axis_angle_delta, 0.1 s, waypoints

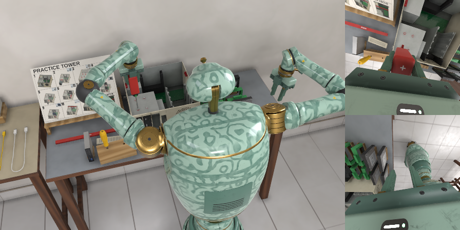R 323 -388 1081, -6 20 -98, -94 -33 -1, 38. L 548 256 1138, 21 2 -98, 8 -100 0, 42. Base. Camera -829 280 2238, 70 -10 -70, -20 -98 -6

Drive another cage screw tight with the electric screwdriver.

right position: -0.1 0.0 0.0
left position: 0.0 0.0 0.1; rotation: 0.22 -0.17 -0.96 0.4; gripper: 3.1
base: 0.0 0.0 0.0
